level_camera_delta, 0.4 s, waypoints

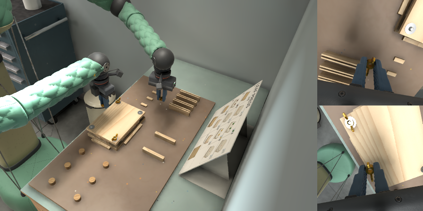R -210 760 803, 1 100 0, 73 -1 -68, 15. L 38 768 862, 1 100 0, -92 1 39, 15. Base. Camera 888, 2 69 73, 100 -3 0

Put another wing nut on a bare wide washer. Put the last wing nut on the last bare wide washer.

R467495447500447501485 L423489466500450500486 B500500500
